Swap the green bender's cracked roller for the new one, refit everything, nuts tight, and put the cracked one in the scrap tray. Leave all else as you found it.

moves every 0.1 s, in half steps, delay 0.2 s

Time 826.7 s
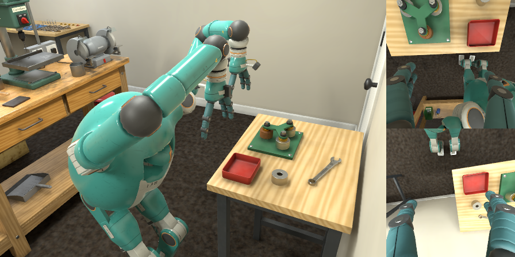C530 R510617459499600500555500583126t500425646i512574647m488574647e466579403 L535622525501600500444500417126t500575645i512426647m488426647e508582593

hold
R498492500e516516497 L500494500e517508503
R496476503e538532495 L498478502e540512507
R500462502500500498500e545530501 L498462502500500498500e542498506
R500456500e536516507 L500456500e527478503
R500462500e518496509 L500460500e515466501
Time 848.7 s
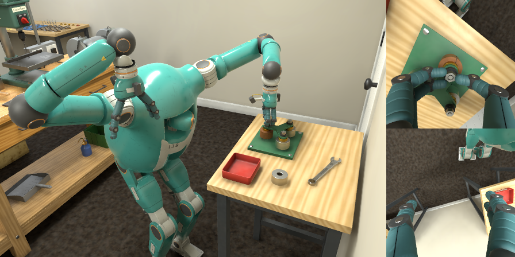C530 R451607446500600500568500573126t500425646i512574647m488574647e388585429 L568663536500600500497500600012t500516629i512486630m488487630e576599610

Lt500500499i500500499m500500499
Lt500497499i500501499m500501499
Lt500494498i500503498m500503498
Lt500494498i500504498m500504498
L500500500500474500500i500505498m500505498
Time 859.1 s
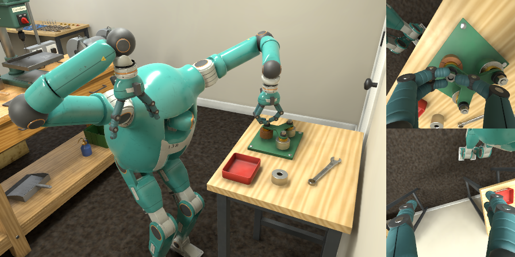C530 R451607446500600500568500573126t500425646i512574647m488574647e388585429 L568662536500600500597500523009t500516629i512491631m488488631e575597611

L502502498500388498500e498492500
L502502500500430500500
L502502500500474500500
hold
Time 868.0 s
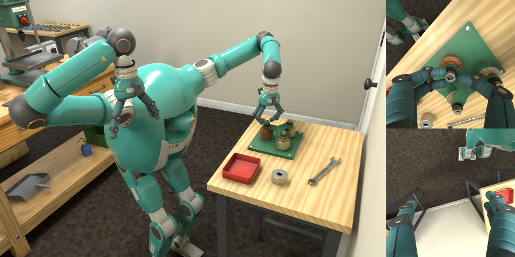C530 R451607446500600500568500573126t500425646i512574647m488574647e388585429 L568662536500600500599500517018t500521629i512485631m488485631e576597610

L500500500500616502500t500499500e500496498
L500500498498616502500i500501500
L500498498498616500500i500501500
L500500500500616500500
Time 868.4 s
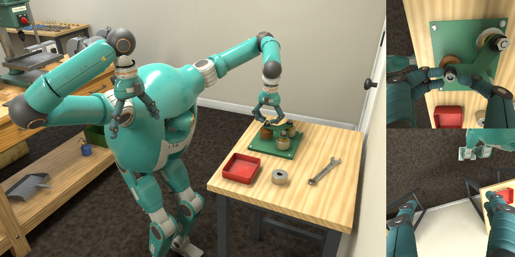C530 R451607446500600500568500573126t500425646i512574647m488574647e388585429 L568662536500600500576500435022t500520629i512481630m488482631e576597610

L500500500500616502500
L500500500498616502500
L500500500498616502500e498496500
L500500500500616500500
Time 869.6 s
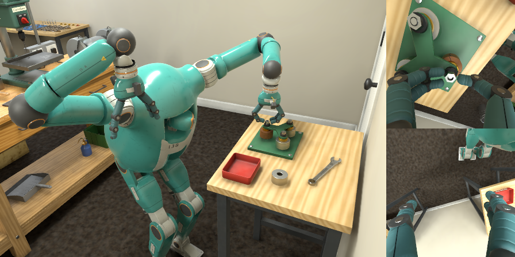C530 R451607446500600500568500573126t500425646i512574647m488574647e388585429 L568662536500600500401500517021t500520629i512482630m488481631e576598610

L500500500500608502500
L500500500500568502500
L500500500500526500500
hold
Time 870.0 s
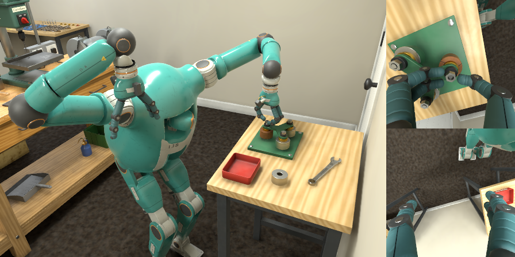C530 R451607446500600500568500573126t500425646i512574647m488574647e388585429 L568662536500600500443500582021t500520629i512482630m488481631e576599610

hold
Lt500496500i500504500m500504500
Lt500495500i500505500m500505500
Lm500505500
Lt500501500i500505500m500505500
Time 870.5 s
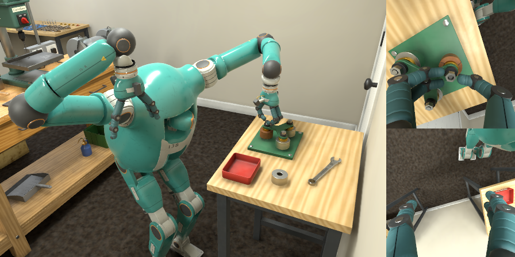C530 R451607446500600500568500573126t500425646i512574647m488574647e388585429 L568662536500600500448500585020t500519629i512482630m488482631e576599610

Lt500502500i500505500m500505500
Li500505500m500505500
Li500505500m500505500
Li500505500m500500499
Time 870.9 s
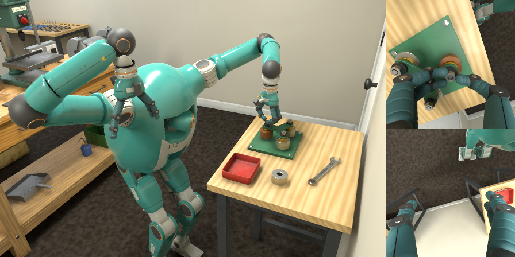C530 R451607446500600500568500573126t500425646i512574647m488574647e388585429 L568662536500600500448500585012t500517629i512488630m488488631e576599610

Lt500497500i500500499m500502499
Lt500495498i500502498m500503498
Lt500493497i500504497m500505497
Lt500495498i500503498m500505498
L500502502500492500500t500495498i500504498
L500502502500452500500t500495497i500505497m500506497
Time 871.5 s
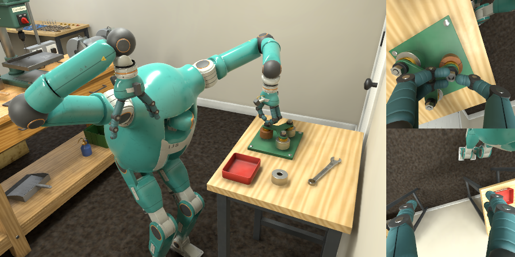C530 R451607446500600500568500573126t500425646i512574647m488574647e388585429 L568662536500600500448500585010t500517629i512491631m488489631e576599610

L500502500500410500500t500494497e498494498
L500502500500390500500m500507496
L498500500500384498500
L498500500502384498500
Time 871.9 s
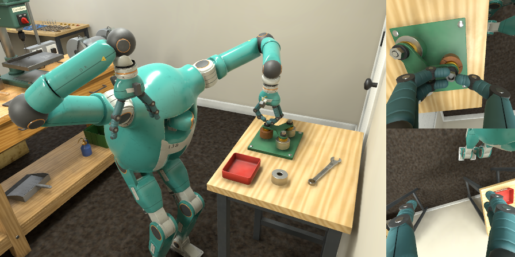C530 R451607446499600500568500573126t500425646i512574647m488574647e388585429 L568662536500600500416500554009t500516629i512491630m488489631e576598610

L498502500502386500500
L498502500500384500500e498496500
L498500500500384498500
L498500498500386498500
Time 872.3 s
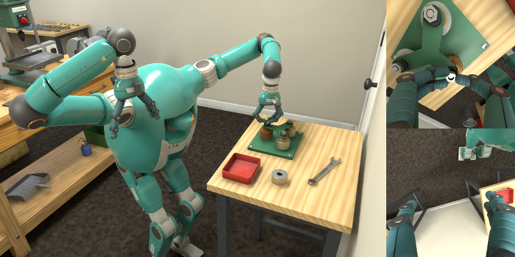C530 R451607446500600500568500573126t500425646i512574647m488574647e388585429 L568662536500600500404500472009t500516629i512491630m488489631e576598610

L500502498500386498500
L500502498500384498500e499496496
L500500498502384500500
L500500498500386500500
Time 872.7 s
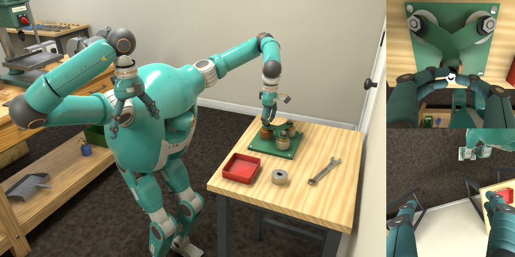C530 R451607447500600500568500573126t500425646i512574647m488574647e388585429 L568662536500600500458500409009t500516629i512491631m488488631e576598611

L500502498500386498500
L500500498502384498500
L500500498502384498500e499494496
L502502498500386498500
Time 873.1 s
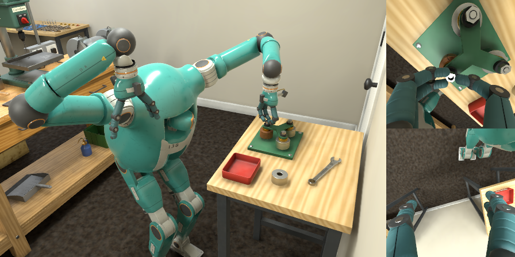C530 R451607446500600500568500573126t500425646i512574647m488574647e388585429 L568662536500600500541500409009t500516629i512491631m488488631e576598611

L502500498500386498500
L502500498500386500500
L502500498500386500500
L502500498502386498500e500492498
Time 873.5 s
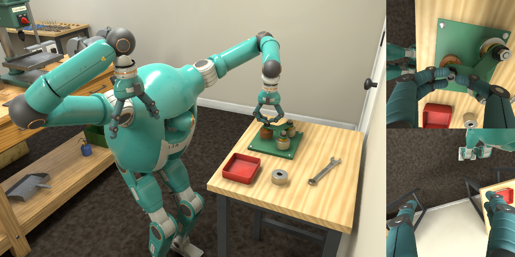C530 R451607446500600500568500573126t500425646i512574647m488574647e388585429 L568662536500600500596500472009t500516629i512491631m488488631e575597611

L502500500502386498500
L502500498500384498500
L502502500500392500500
L502500500500434500500
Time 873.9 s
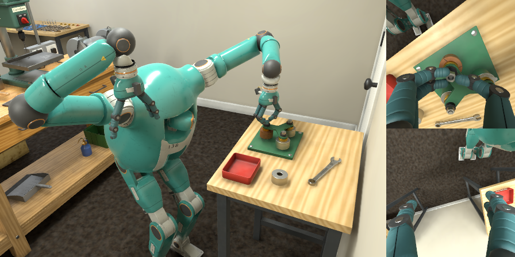C530 R451607446500600500568500573126t500425646i512574647m488574647e388585429 L568662536500600500584500554009t500516629i512491631m488489631e575596610

L502500500500476500500
hold
hold
L502488500
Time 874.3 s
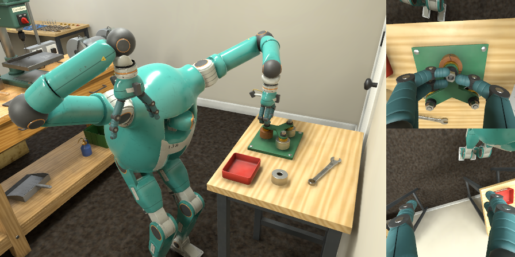C530 R451607446500600500568500573126t500425646i512574647m488574647e388585429 L568662536500600500556500583009t500516629i512491631m488489631e575596610

L502474498500502500500
L500474492500508500500
L500482480500514500500t500497498i500504497m500506497
L502494459500528500500
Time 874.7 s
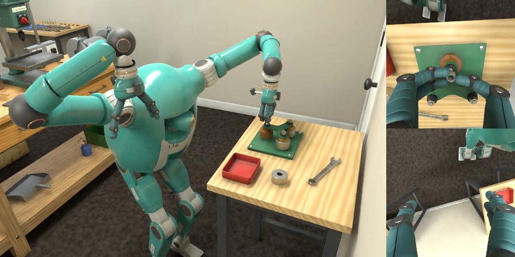C530 R451607446500600500568500573126t500425646i512574647m488574647e388585429 L568658536500600500557500582009t500516629i512491631m488489631e575596611

L505504440500542500500e520492437
L506506426500554500500i500503498
L508502417500562500500
L506502417500560500500
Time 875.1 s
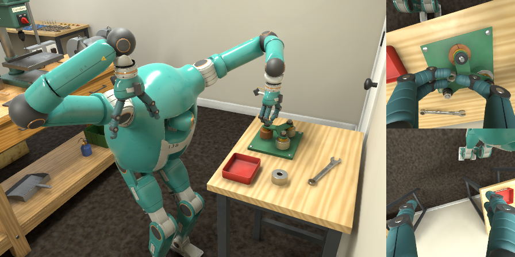C530 R451607446500600500568500573126t500425646i512574647m488574647e388585429 L569658526500600500575500566009t500517629i512492629m488489631e578595602

L506504424498556500500
L505510440498544500500t500496498i500501500
L504520456500532500500
L503540463500528500500
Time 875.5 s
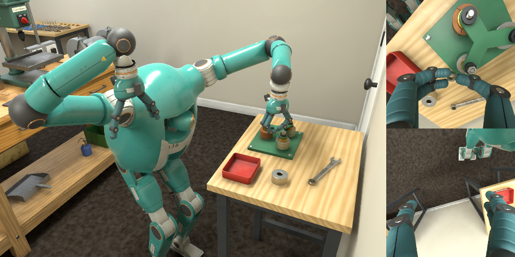C530 R451607446499600500568500573126t500425646i512574647m488574647e388585429 L570658508500600500596500528009t500517629i512493629m488489631e582596584

L505562460500528500500
L506574458498530500500e505532454
L504574458498530500500e504532456
Re500498500 L503560473500520498500t500495498e502526469
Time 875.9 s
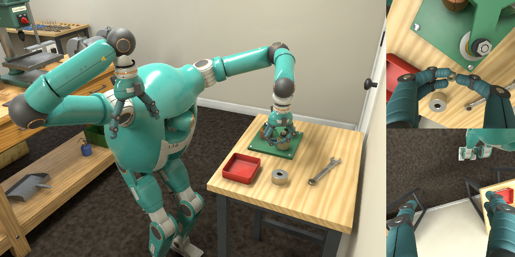C530 R451607446500600500568500573126t500425646i512574647m488574647e388585429 L571669500500600501600500506009t500517629i512493629m488489631e584600574

L502542487500510498500
L499520496
hold
hold
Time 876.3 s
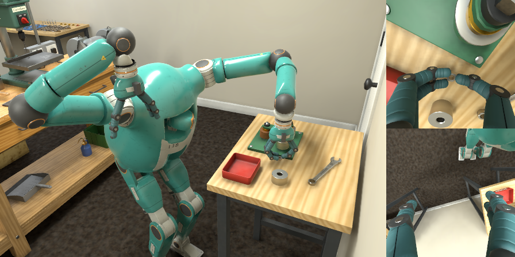C530 R451607446500600500568500573126t500425646i512574647m488574647e388584429 L571680494500600500600500493009t500517630i512493629m488489631e584606567

hold
L500508498
L499518496i500500501
L497520496
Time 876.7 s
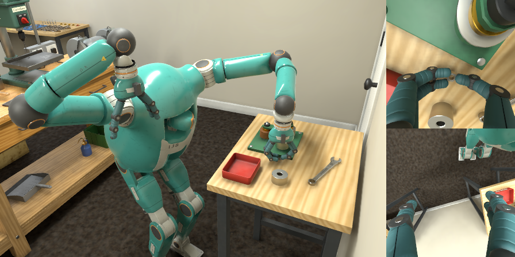C530 R451607446500600500568500573126t500425646i512574647m488574647e388585429 L571681494500600500600500493009t500517630i512493629m488489631e584606567

L500512498
L500506502i500502498
L500506502t500495497
Li500503498m500507496
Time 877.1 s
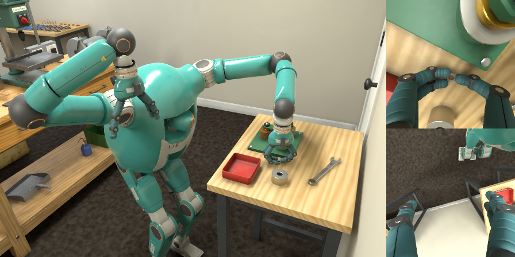C530 R451607446500600500568500573126t500425646i512574647m488574647e388585429 L571684494500600500600500493009t500516629i512492631m488489631e584608566

Lt500494497m500508496
Lt500495498i500502499m500506497
Lt500498499i500501499m500502499
Lt500501500i500499500m500499500
Lt500502500i500498500m500498500
